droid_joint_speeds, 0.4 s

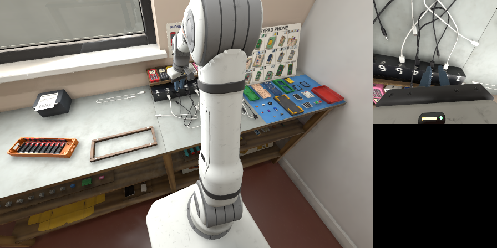R joints 11 18 104 5 47 -26, 588 -92 105, 20 3 -98, -19 98 -1, 18. Torso joints 325. Base. Camera -7 120 572, 59 -25 -77, -39 -92 0

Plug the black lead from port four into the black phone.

[-0.03, 0.08, 0.18, 0.04, -0.25, -0.12, 0.84, 0.000, 0.000, 0.000, 0.000]
